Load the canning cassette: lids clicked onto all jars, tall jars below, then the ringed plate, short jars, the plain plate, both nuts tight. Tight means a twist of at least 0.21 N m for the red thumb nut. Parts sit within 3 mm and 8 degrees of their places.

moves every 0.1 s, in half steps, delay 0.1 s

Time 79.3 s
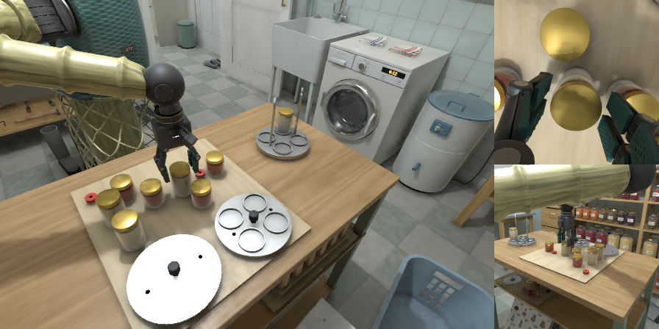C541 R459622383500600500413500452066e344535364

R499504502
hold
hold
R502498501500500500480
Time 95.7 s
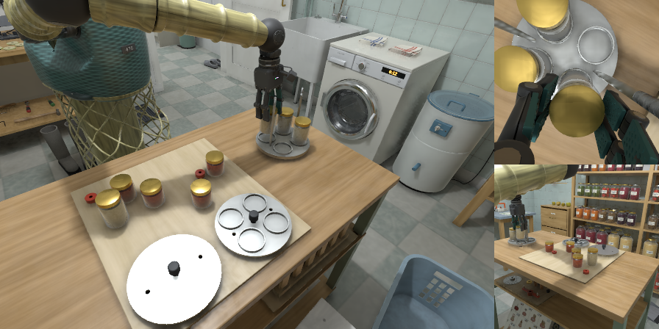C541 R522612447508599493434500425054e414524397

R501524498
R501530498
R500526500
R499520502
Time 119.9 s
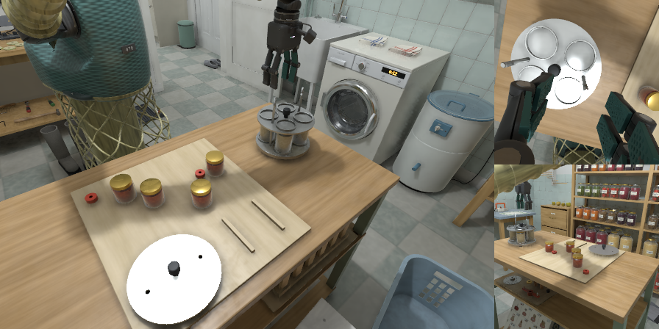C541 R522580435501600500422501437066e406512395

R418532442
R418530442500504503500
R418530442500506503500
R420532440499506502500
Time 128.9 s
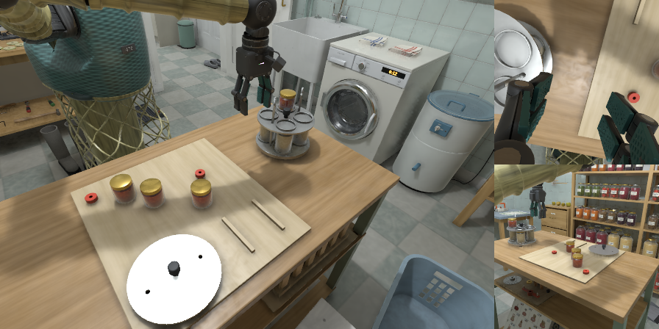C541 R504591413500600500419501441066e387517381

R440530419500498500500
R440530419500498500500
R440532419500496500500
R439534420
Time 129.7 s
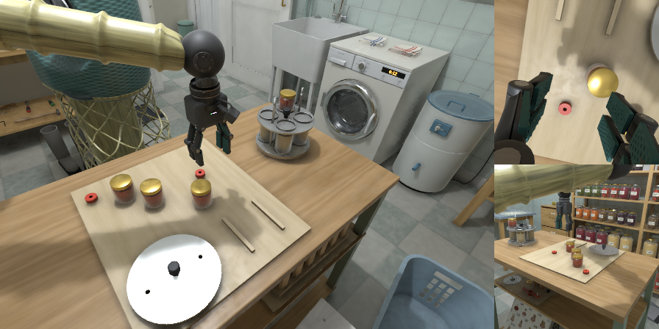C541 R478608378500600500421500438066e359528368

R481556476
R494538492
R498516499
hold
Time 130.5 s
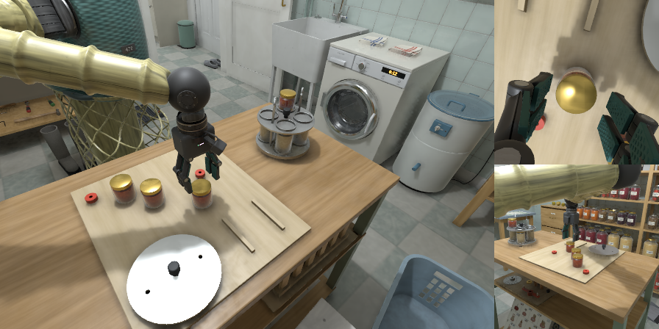C541 R474618373500600500422500437066e357532366

hold
hold
hold
R502514501
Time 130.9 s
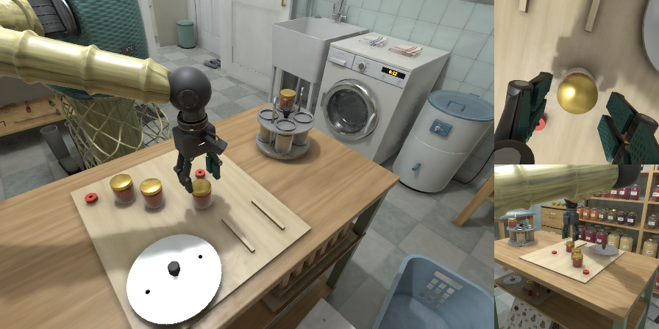C541 R474618373500600500422500437066e357531366

R502528501
R502536501
R500536500
R499534502
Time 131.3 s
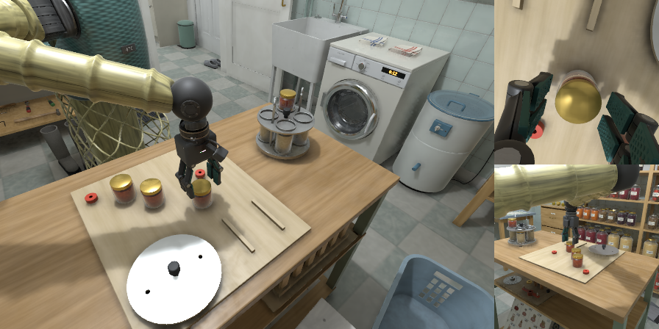C541 R474625373500600500422500437066e359534366

R499528502
R502516501
hold
hold
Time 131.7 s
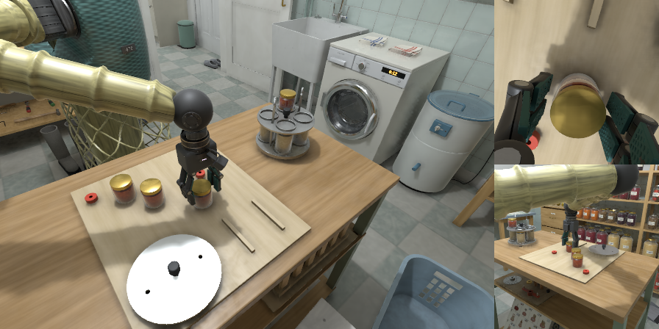C541 R474629373500600500422500437066e359536366

R499498502
hold
hold
R499500502500500500480
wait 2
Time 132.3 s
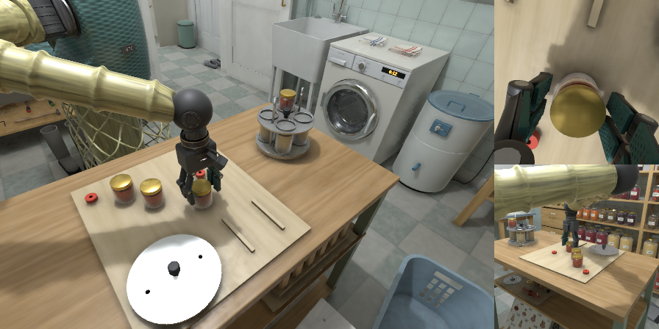C541 R474629373500600500422500437055e359536366

hold
hold
hold
R505488504
R512468510
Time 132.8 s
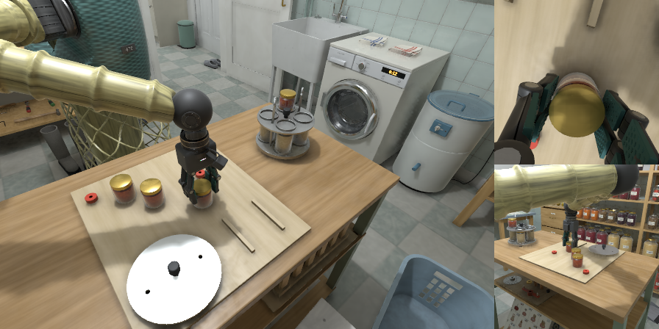C541 R474629373500600500422500437053e359535366

R526446525
R545430543499498502500
R557428556
R565434562500498500500e559476523
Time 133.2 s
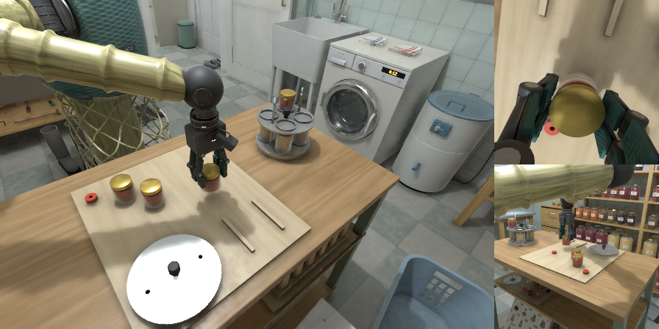C541 R483616381500600500422500437053e367529369

R565440562500498500500
R566442561
R567442564500498500500
R568440565
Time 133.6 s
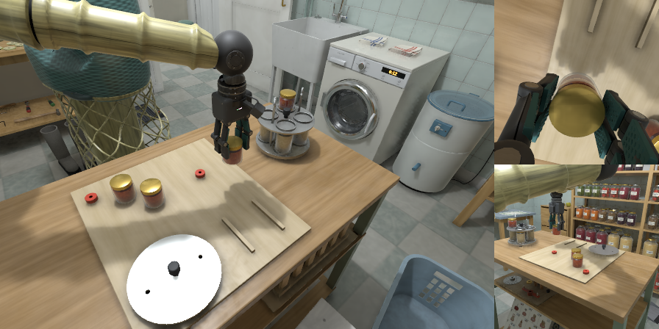C541 R497603395499600500423500436053e381524376

R567440564500498500500
R565442562
R566442561498498499500
R568442562
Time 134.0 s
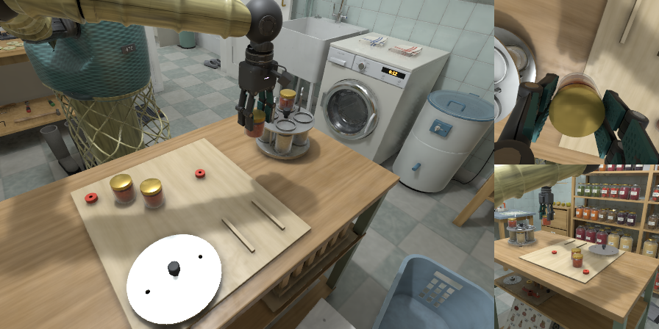C541 R512590408499600500424500435053e395518385

R568440565500498500500
R567440564
R565442562
R565442562500498497500
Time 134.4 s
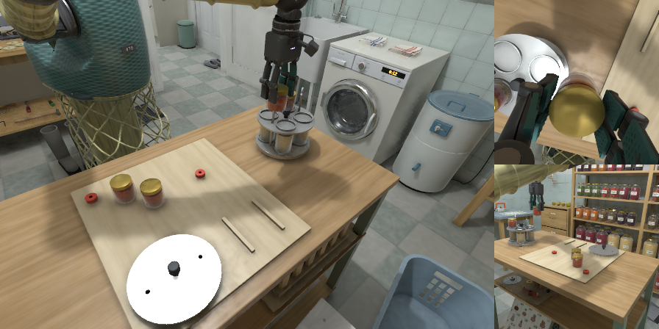C541 R527578422499600500425499434053e410514398

R567442564
R567444564498498499500
R568458565
R570484566500498500500
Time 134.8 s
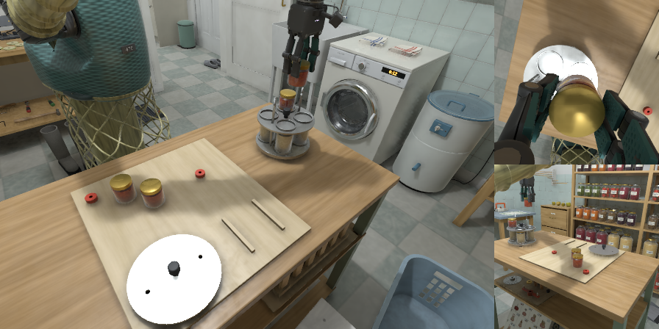C541 R542566435499600500426500433053e424511413

R557526553
R535572532
R514598512
R502606501
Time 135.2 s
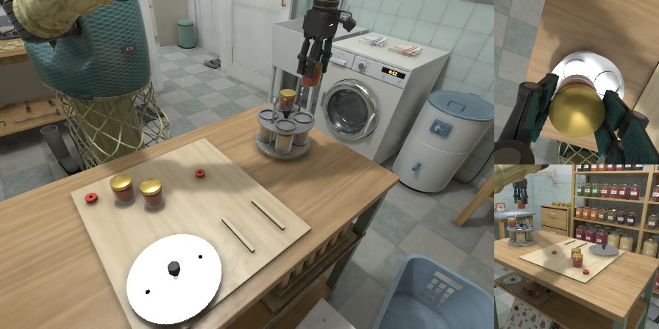C541 R550579444499600500426499433053e433519421

R498594499
R497570500
R498540499
R498516499
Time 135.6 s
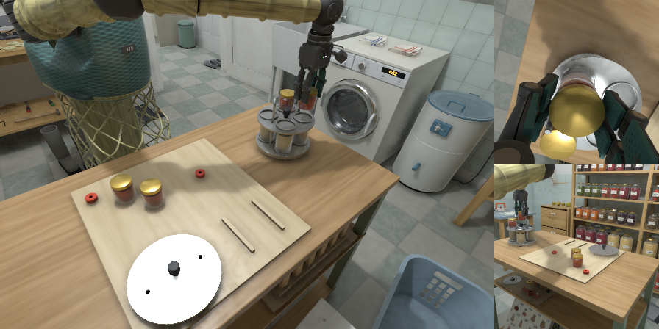C541 R550595444499600500426500433053e434527418

hold
hold
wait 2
R497498500
hold
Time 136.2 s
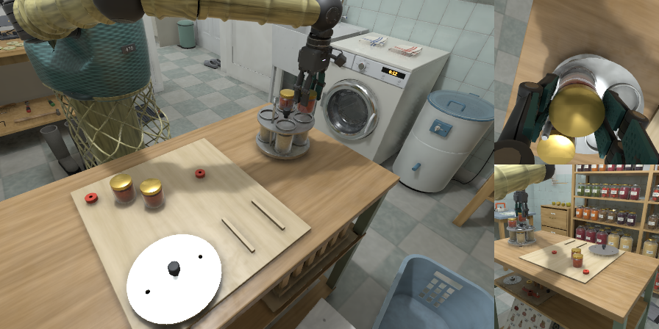C541 R550595443499600500426500433053e433527418

hold
hold
R497512500
R497524500
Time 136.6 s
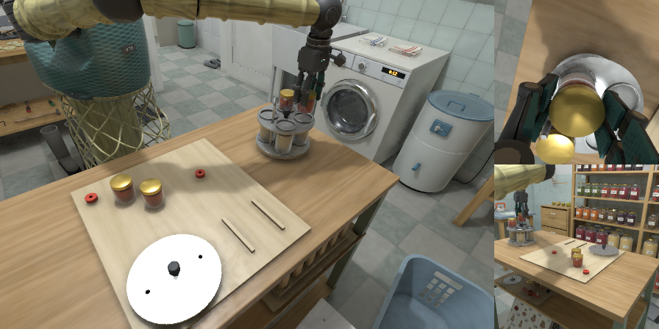C541 R550596443499600500426500433053e433527417

R497528500
R499526502
R499522502
R499516502498498499500
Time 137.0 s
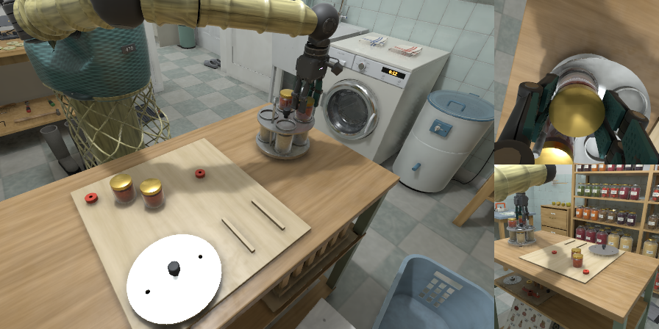C541 R550602443499600500426500433053e434530416

R500508500
R500500500500500500500
hold
hold
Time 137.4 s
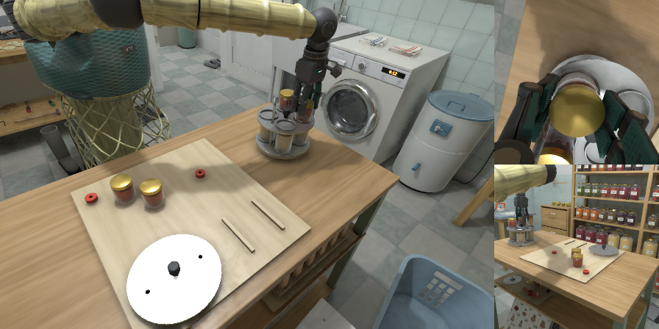C541 R550603443500600500426500432053e433530416

R499502502500500500510
R499502502500500500508
hold
hold
R500484500
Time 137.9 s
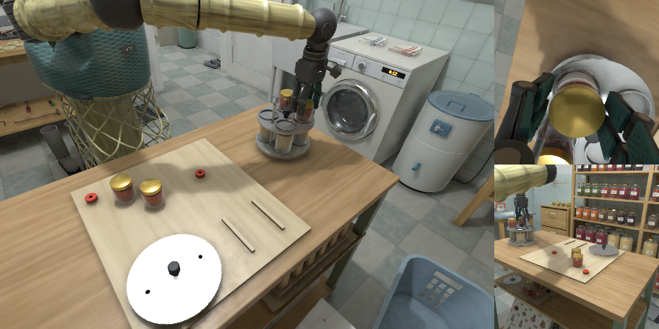C541 R550604443500600500426500432062e433530416

R500460500
R498432499e494462508
R496408499e489450509
R479402488500500500504
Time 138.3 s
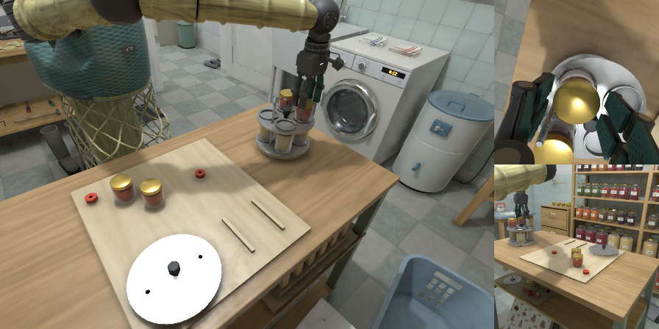C541 R549593443500600500426500432062e432523417

R453418471
R430452452
R415490442502502501500
R411520441
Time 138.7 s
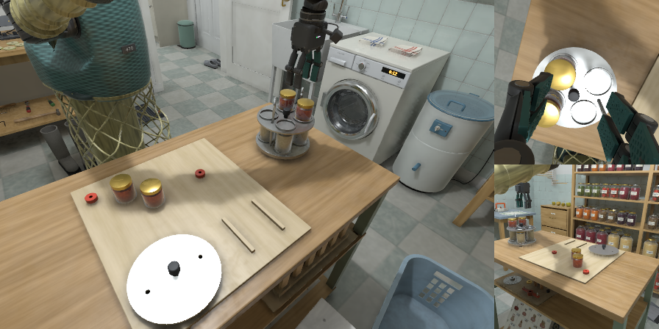C541 R538579436501600500426500432066e419515406

R411532441500502503500
R410534440
R410534440500502500500
R410534440
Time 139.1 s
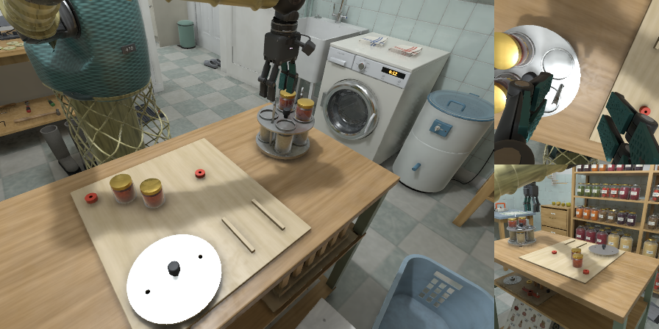C541 R519585423500600500426500433066e401515390

R410536440500502503500
R411536441500502503500
R411534444502502501500
R410532443
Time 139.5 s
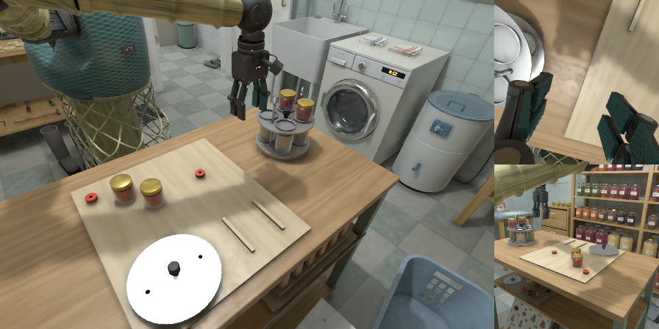C541 R500593410501600500425500434066e382518378

R411532441
R413532442500502503500
R413534442
R413534442
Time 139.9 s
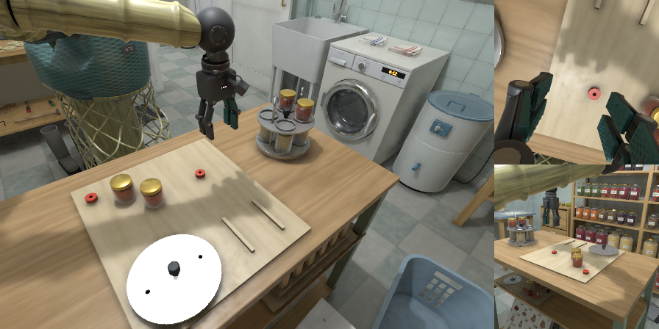C541 R480600397500600500424500435066e362522370

R413532442500502500500
R413534442
R411532444
R413534442499502502500
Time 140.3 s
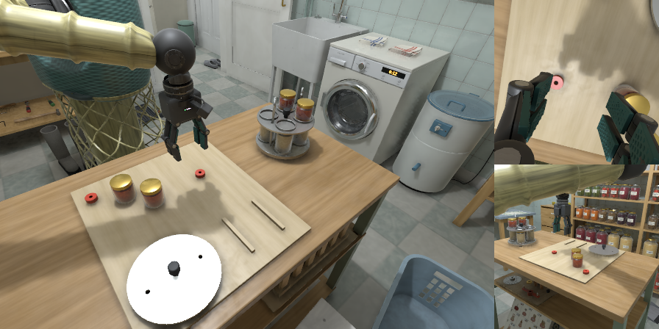C541 R461607385501600500423500436066e341527365

R416538445
R429538454502502501500
R450536469
R474526484
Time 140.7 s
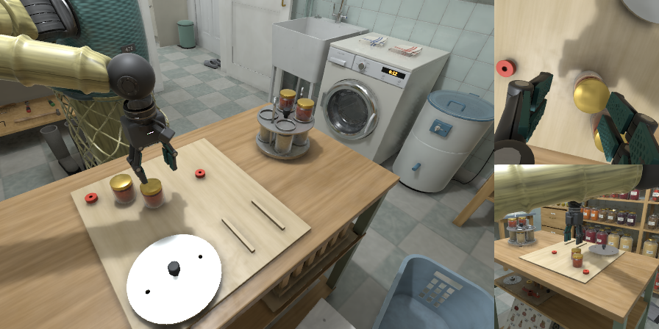C541 R444616373500600501422501437066e325533363

R491512495499500502500
hold
hold
R502514501
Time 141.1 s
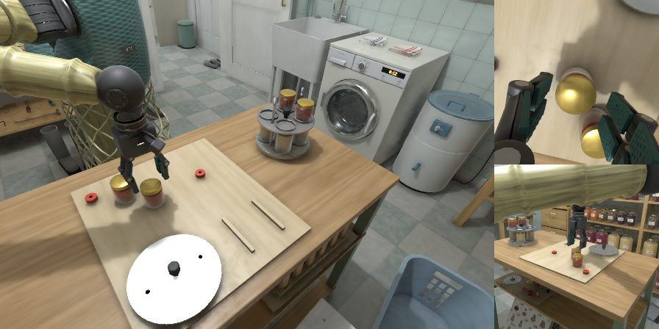C541 R441618372500600500422500437066e324534363

R502528501
R499536502
R499536502
R500532503
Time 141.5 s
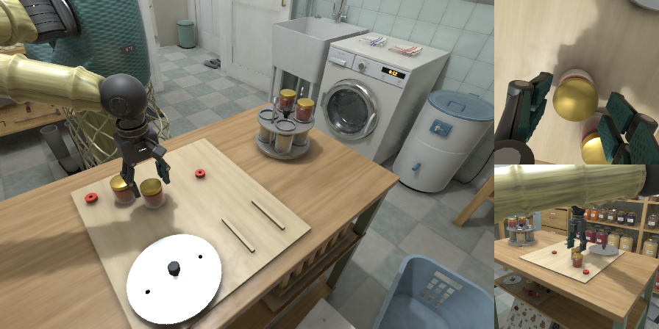C541 R441624372500600500422500437066e326536363

R502526501
R502516501
hold
hold
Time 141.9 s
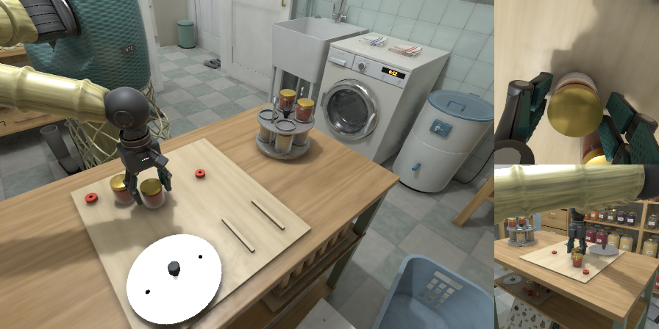C541 R441629372500600500422500437066e327537363

hold
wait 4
R502500501500500500480
hold
hold
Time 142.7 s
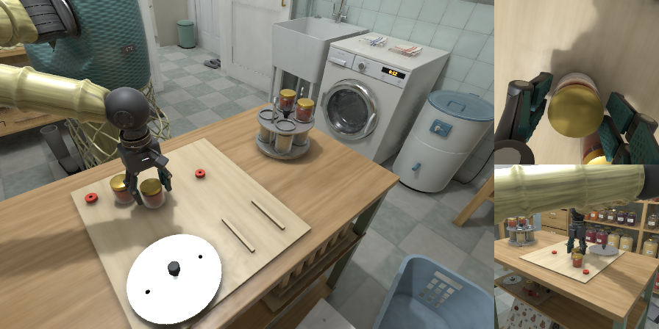C541 R442629372500600500422500437056e327537363

hold
R505486504
R512466510
R532444521500502500500e522482502
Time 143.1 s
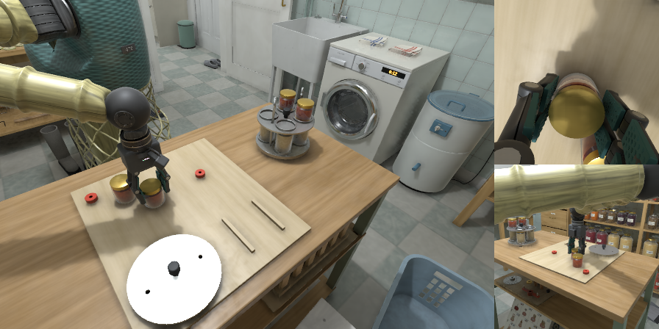C541 R442628372500600500422500437053e327536363

R554432538e546474505
R572432548499502502500
R580436551499504502500
R581440553
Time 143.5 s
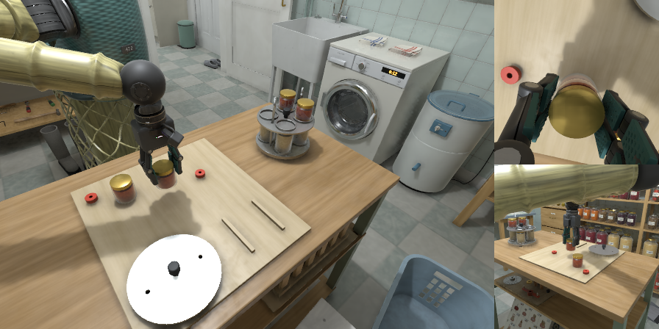C541 R455614381499600500421499438053e341529365

R578442553
R580442554500502497500
R581442553500504497500
R581442552500504500500
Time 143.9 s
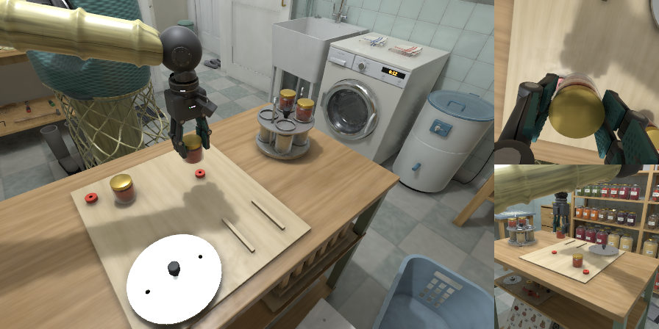C541 R472602392500600500420500440053e359521369

R581440552500502500500
R581442553500502500500
R580442554
R578442553498502499500
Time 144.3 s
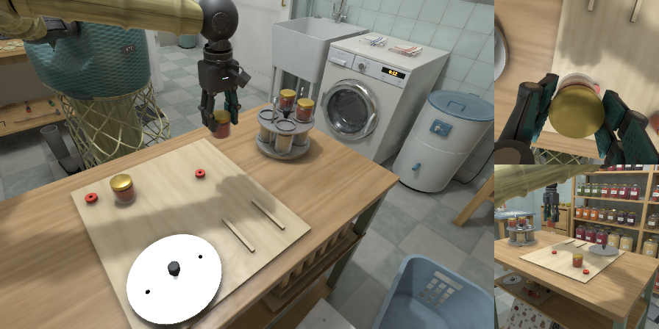C541 R490589403499600500419499442053e377514378

R580442551498504499500
R581442553
R581442553500502497500
R581444553500502497500
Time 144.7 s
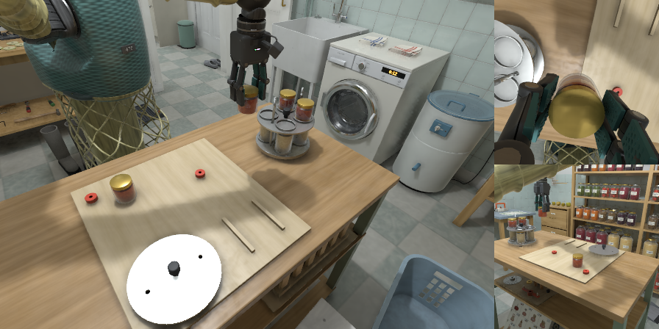C541 R508577414499600500418499443053e393509388

R580442551498504499500
R581456553
R584478555500502500500
R572518548
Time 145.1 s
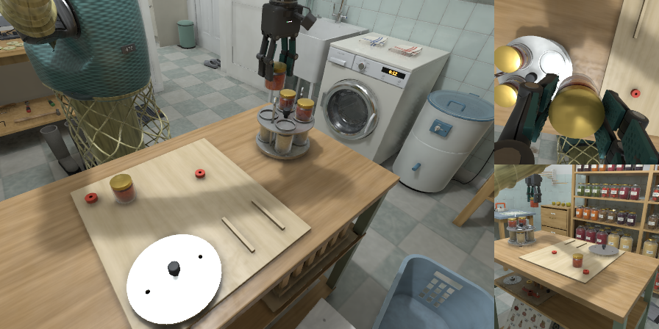C541 R526566425499600500416499445053e411507402

R545568530498502499500
R519600511500502497500
R504610501
R498596499
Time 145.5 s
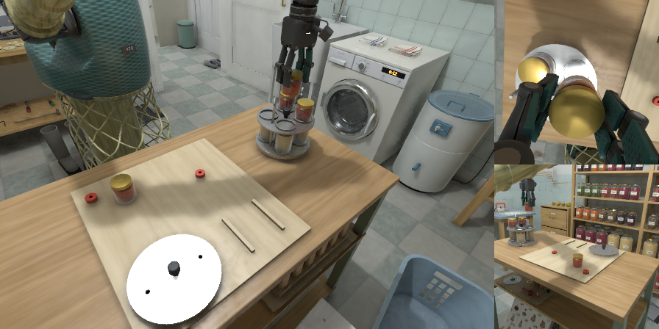C541 R535581431499600500416500446053e418516404

R497574500
R497544500
hold
R498502499
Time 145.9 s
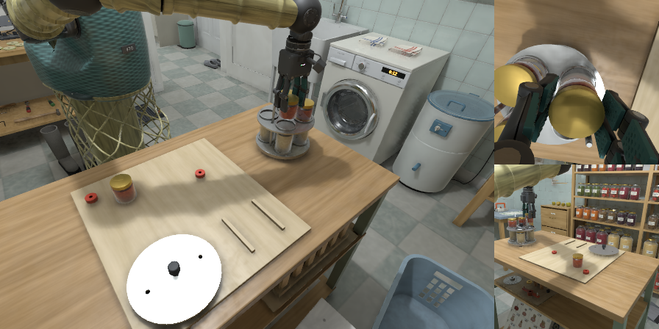C541 R535596431500600500416500446053e419521403

hold
hold
hold
R500510500
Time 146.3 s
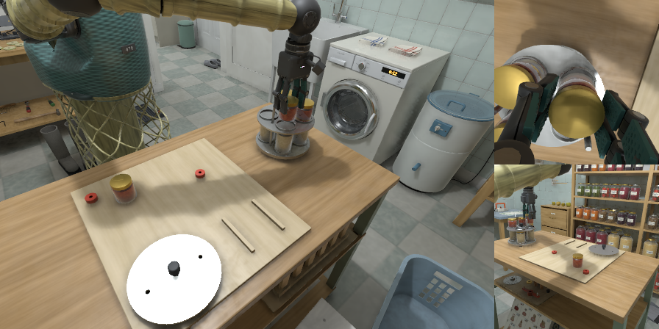C541 R535596431500600500416500446053e419521403

R500524500
R500530500
R500528500
R500520500
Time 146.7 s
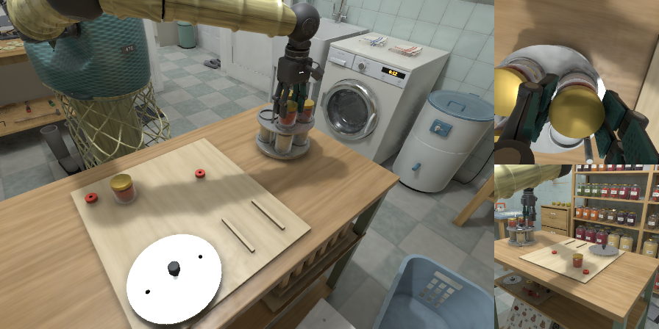C541 R535601431500600500416500446053e419524402

R499514502
R499508502
hold
hold
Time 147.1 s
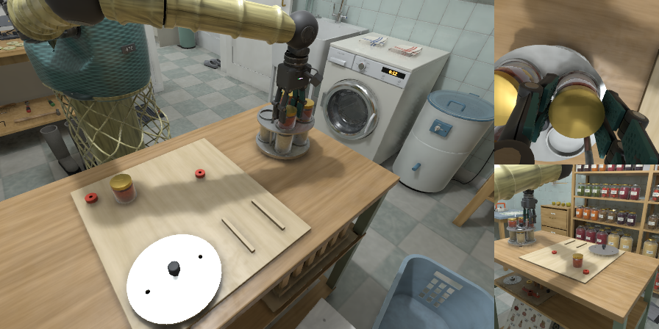C541 R535604431500600500416500446053e420525402

R500498500
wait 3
R499500502500500500510
R500500500500500500509
hold
hold
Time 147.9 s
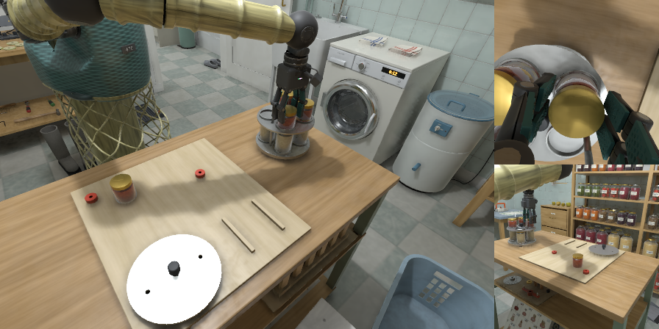C541 R535604431500600500416500446062e420525402

R500492503
R500470503
R499442502
R496414499
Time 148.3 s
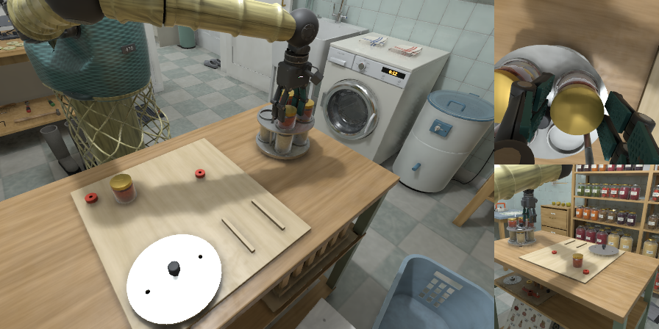C541 R535599431500600500416500446062e419522402

R485404493500500500503
R459414481
R435444469
R415482458
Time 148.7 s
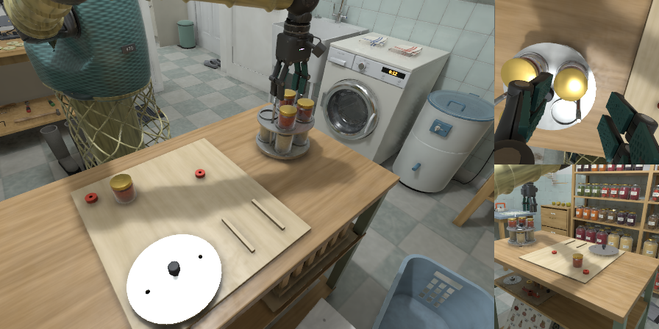C541 R529581428500600500416500446065e410513398

R408514454
R408532454
R407536456
R407536456500498503500
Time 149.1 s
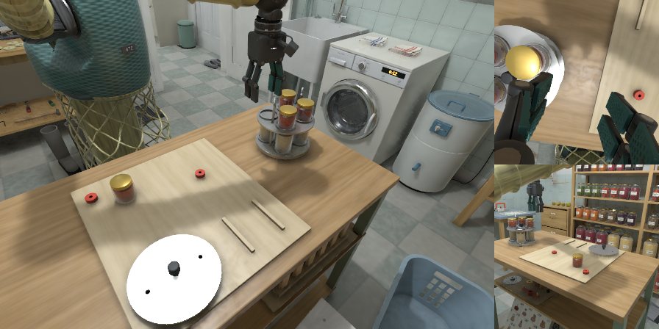C541 R509584418500600500416500446065e391513385

R407536456
R407538456
R407536456
R407534456500500500500
